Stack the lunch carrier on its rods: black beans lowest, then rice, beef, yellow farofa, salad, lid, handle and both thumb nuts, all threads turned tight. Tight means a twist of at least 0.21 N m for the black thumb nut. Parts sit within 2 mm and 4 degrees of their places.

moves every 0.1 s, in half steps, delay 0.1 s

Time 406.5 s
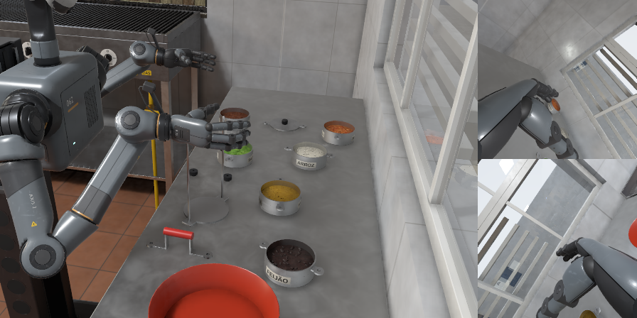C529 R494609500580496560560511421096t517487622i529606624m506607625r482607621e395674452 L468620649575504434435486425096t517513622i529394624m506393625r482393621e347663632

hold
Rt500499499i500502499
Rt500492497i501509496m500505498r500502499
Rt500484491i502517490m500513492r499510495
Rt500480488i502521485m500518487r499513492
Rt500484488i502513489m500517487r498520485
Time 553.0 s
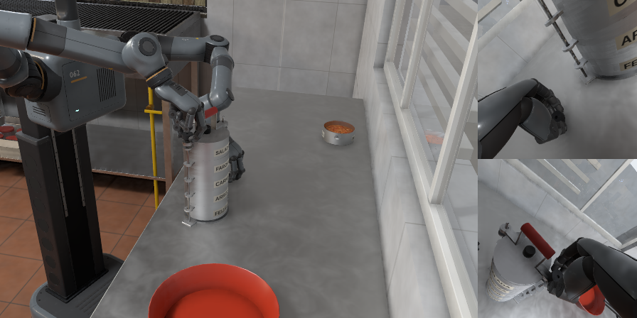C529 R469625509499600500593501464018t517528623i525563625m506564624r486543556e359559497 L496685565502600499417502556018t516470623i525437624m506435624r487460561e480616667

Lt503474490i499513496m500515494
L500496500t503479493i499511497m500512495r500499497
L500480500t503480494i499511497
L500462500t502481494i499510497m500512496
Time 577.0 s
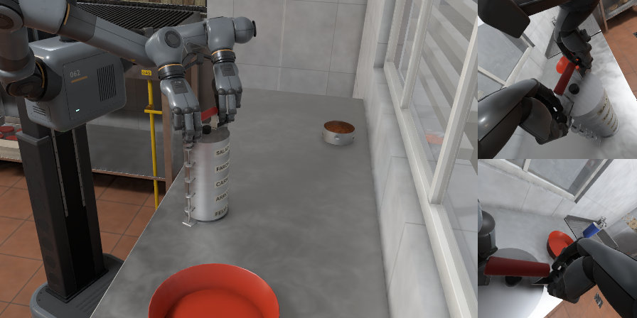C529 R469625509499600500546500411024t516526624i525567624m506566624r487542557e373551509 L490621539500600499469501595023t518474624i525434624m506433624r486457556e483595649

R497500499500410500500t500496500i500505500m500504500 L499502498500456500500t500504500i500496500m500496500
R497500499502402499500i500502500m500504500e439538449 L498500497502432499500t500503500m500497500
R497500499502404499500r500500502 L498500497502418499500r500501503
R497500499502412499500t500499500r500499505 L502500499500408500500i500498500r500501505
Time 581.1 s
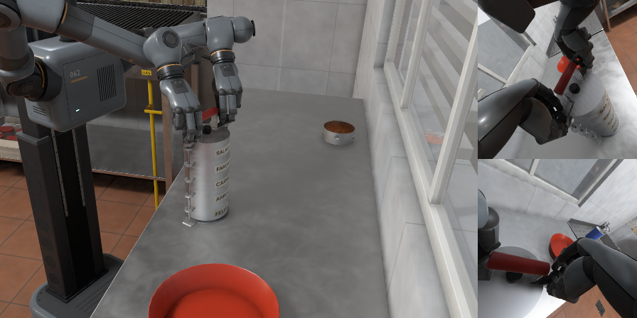C529 R469625509499600500552500415024t517526624i525566625m506566624r486542556e371551508 L490622539501600499467501594024t517474623i525434624m506433624r486458557e483595649

R497500499502402499500 L498500497500432500500i500497500m500498500
R497500502502400499500 L498500497500414500500i500499500r500500501
R498500501502408499500t500499500i500501500r500499505e470552455 L501500497500404500500t500502500i500499500m500499500r500501505
R502500499501418497500m500501500 L502500499500400500500i500499500r500502506
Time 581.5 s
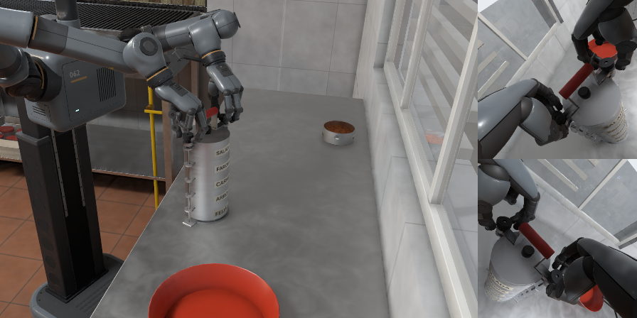C529 R469625509499600500595501470031t517523624i526570625m506570624r486542556e359559497 L490622539501600499427501568029t517476623i526431624m506430624r486458557e482588644

R502500499501440497500r500499505 L503500501502402499500r500502506
R500498500500466500500r500499505 L503498501502408499500r500501505
R498498501500486500500r500499505 L500498500502434499500i500499500
R499498503500496500500 L498500501502472499500r500500502
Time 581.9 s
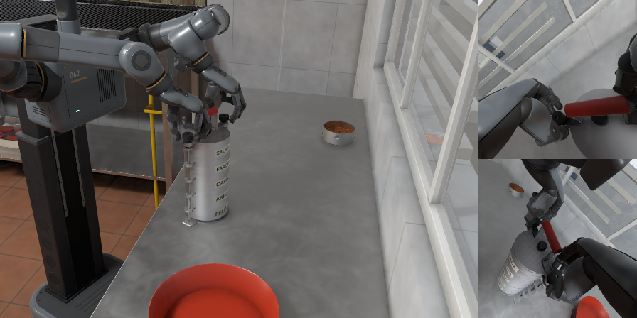C529 R469625509499600500599501515032t517523624i526571625m506571624r487541563e357566492 L490622538501600499400501502031t517477623i526430624m506429624r487460564e478582628

Rr500500502
L499500503r500500501
hold
hold
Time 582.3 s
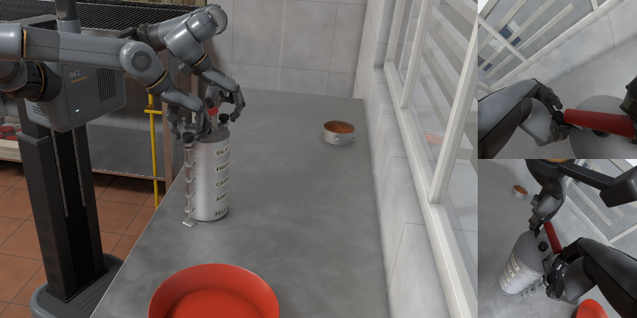C529 R469625509499600500599501517032t517523624i526571625m506571624r487540566e357567491 L490622539501600499401501489032t517477623i526429624m506429624r487460566e477581625

Rt500504500i500497500m500497500 Lt500497500i500502500m500503500
Rt500506500i500495500m500495500 Lt500495500i500503500m500505500
R500500500500502500500i500495500 Li500503500
Rt500501500i500499500m500501500 L501500502500502500500t500496500i500503500m500504500
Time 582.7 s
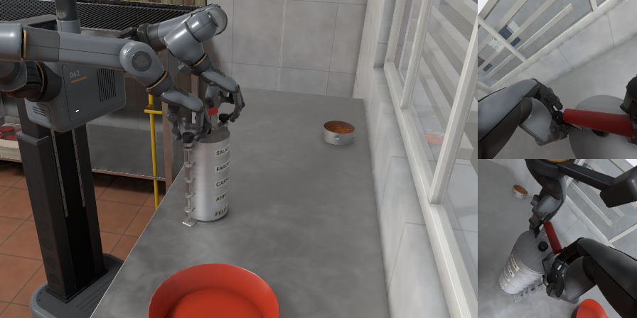C529 R469625509499600500599501517026t517526624i525568625m506568624r487540567e357567491 L490622538501600499401501489027t517475623i526431624m506432624r487460567e477581625

R501500502500502500500t501510497i500496499m500497499r500500499 Li500503500
Rt502522493i499490497m500491497r500500497 L500500500500506500500t500501500i500501500m500501500
R500500500500502500500t503530488i499486495m500487494 L500500500500526500500t501487496i500504499m500506497r500500499
R501500502500506500500m500489495r500500497 L500500500499550503500t503473491i499511497m500513495r500500497
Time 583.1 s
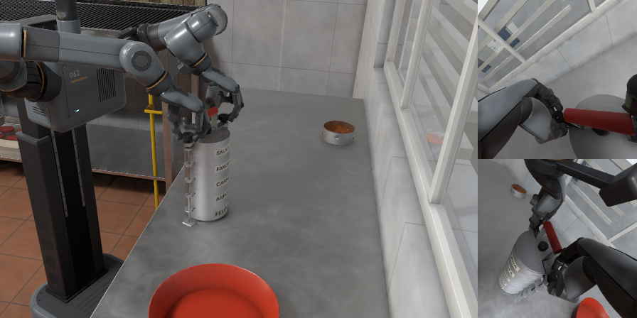C529 R469625509499600500599501515021t517529623i525566624m506565624r487540565e357566492 L490622538501600499400501492023t517473624i525434624m506434625r487460567e477581625

R503500501500524500500i499485495m500488495r500500497 L498500501499576503500t502474491m500513495
R503498501500548500500t504527490r500500497 L500500500500592500500t502478492r500500497
R503500501500570500500t504526490i499487496m500489496r500500497e507466524 L500500500500596500500r500500497
R503500501500584500500t504523492i499488497m500490497r500500497 L500500500498592501500t502478492r500500497
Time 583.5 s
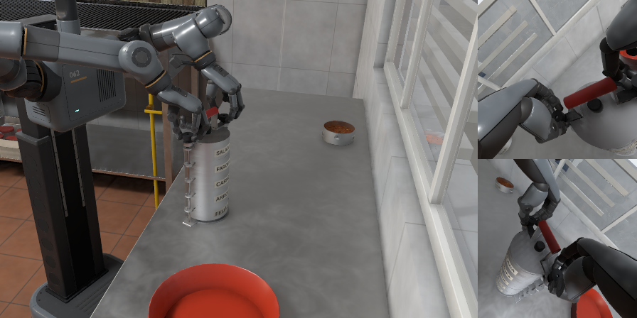C529 R469625509499600500600501496019t516530623i525565624m506565623r487540561e357564493 L490622539501600500410501544019t517470623i525435624m506435624r487460564e480584638

R503500501500594500500t503521493i499490497m500491497 L500500500498586501500r500500497
R503500498500600500500t503519494i499490497m500492497r500501498e557458548 L500500500498576501500t502479493i499509497m500512495r500500497
R503500498498598501500t503516496i499492498m500493498 L502500499498556501500t502481494i499508498m500511496
R503500498498590501500t503515496i499493498m500494498r500501499 L502500499500532500500t502483494i500507498m500510496r500499498
